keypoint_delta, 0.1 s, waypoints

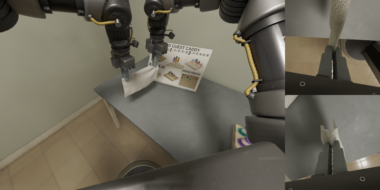R 69 301 501, 0 100 -1, 64 -1 -77, 4. L -81 302 376, 0 100 0, 64 0 -77, 4. Base. Head -11 49. Camera 555, 0 75 66, 100 0 0

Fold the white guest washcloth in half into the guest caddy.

R501500500505500498499500504 L500500499497501504503501498 B500500477 E502500
